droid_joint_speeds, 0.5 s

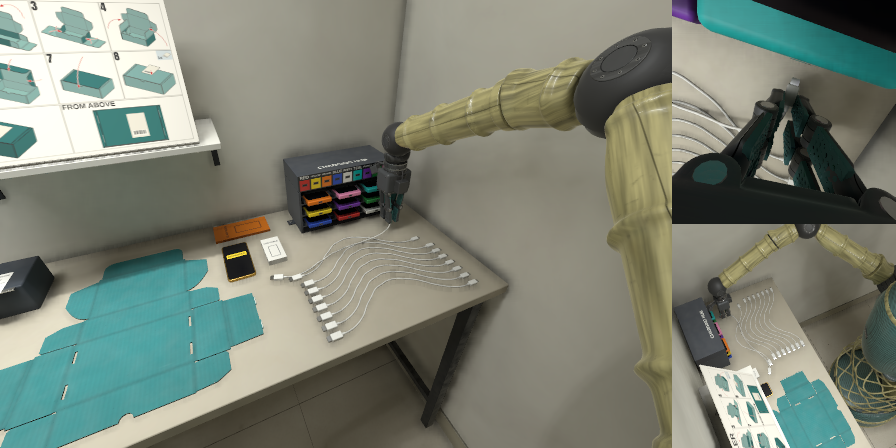R joints 124 14 32 73 -38 -63 2, 908 -134 50, 0 0 -100, 44 -90 0, 11. Torso joints 484. Base. Camera 139 3 531, 83 3 -56, 3 -100 0

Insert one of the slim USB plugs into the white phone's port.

[-0.03, -0.05, 0.01, -0.07, 0.02, -0.02, 0.00, 1.00, 0.000, 0.000, 0.000, 0.000]
